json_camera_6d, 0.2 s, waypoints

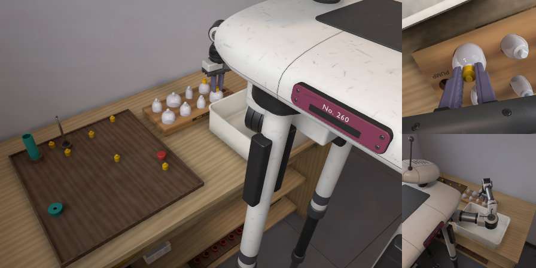R 61 -178 1262, -1 76 65, -87 32 -39, 18. Base. Camera 1528, 1 -77 -64
{"arm": {"position": [0.061, -0.178, 1.262], "rotation": [0.501, 0.564, -0.656, -0.865, 0.317, -0.388], "gripper": 0.018}, "base": [0.000, 0.000, 0.000]}

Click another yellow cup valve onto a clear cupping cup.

{"arm": {"position": [0.061, -0.173, 1.266], "rotation": [0.501, 0.564, -0.657, -0.865, 0.317, -0.388], "gripper": 0.008}, "base": [0.000, 0.000, 0.000]}
